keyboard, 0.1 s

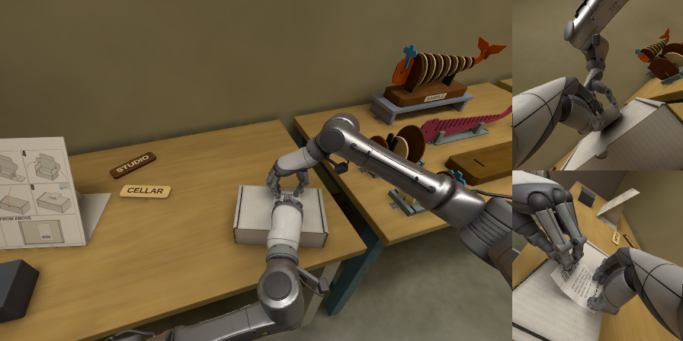R 88 548 473, 0 100 -4, -100 0 6, 34, tips 14 25 134, 25 76 135, 7 75 135, -11 77 131. L 82 527 394, 4 64 76, -13 76 -63, 0, tips 18 -46 133, 26 -59 135, 7 -57 135, -11 -47 60. Base. Head 2 44. Camera 641, 0 70 72, 100 0 0

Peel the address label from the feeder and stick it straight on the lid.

R> f2 w1
